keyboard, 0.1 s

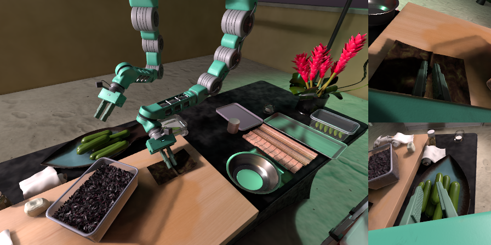R -363 466 655, -42 59 -69, -86 -1 51, 32. L -36 575 485, 47 55 -69, -83 0 -56, 13. Base. Camera 1388, 0 59 81, 100 -1 0

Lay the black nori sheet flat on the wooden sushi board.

L> r1
